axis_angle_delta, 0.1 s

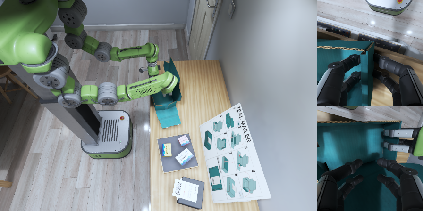R 554 -30 960, 0 49 -87, -18 86 48, 28, tips 18 -22 146, 18 22 147, -18 22 147, -18 -23 146. L 484 80 873, 5 -22 -97, -22 95 -22, 4, tips 18 11 144, 18 -9 143, -18 -9 143, -18 11 143. Base. Camera 495 -696 1867, 1 51 -86, 100 -3 -1

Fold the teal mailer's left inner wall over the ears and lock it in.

right position: 0.0 2.7 0.0; rotation: 0.89 0.18 -0.42 8.4; gripper: 2.0; thumb: 0.0 0.3 0.0; index: 0.0 -0.5 0.0; middle: 0.0 -0.5 0.0; ring: 0.0 0.4 0.0
left position: 0.0 0.0 -0.2; rotation: -0.98 0.16 -0.09 0.2; gripper: 0.0; thumb: 0.0 -1.8 -0.9; index: 0.0 2.5 -1.5; middle: 0.0 2.5 -1.4; ring: 0.0 -2.7 -1.5
base: 0.0 0.0 0.0
